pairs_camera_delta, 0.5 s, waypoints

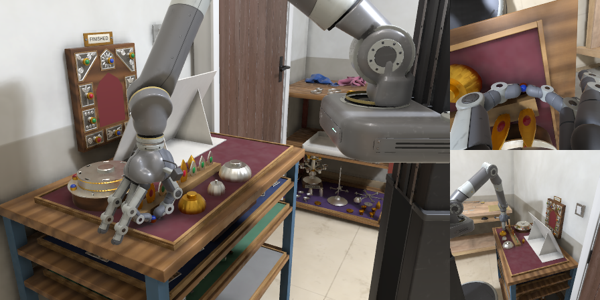R -172 160 918, -4 95 30, -72 18 -67, 8, tips 0 -19 158, 30 107 170, 0 12 160, -30 107 170. Base. Camera 486, 0 -94 -34

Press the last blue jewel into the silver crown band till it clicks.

position x=-29 y=-89 z=-19 rotation rx=+0.0 ry=+8.4 rz=+3.2 grip=-8 thumb thumb_x=+0 thumb_y=+6 thumb_z=-3 index index_x=+0 index_y=-9 index_z=+5 middle middle_x=+0 middle_y=-9 middle_z=-5 ring ring_x=+0 ring_y=-12 ring_z=+6 | base forward=+0 left=+0 turn_left=+0.0
